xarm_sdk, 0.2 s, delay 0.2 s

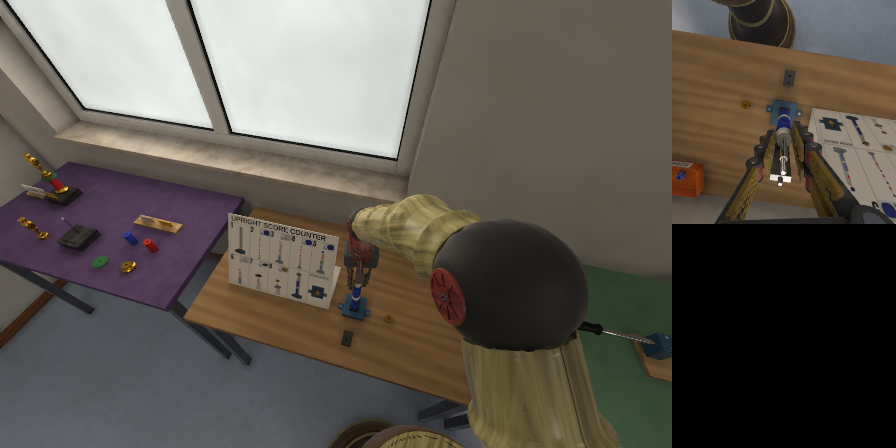R 436 371 231, 0 0 -100, -42 91 0, 26. Camera 45 235 995, 56 31 -76, 48 -88 0
arm.set_servo_cartesian([435.9, 370.7, 231.4, -179.7, 0.0, -155.4])
arm.set_gripper_position(170)

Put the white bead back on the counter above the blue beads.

arm.set_servo_cartesian([435.3, 370.2, 227.8, -179.8, 0.2, -155.4])
arm.set_gripper_position(261)
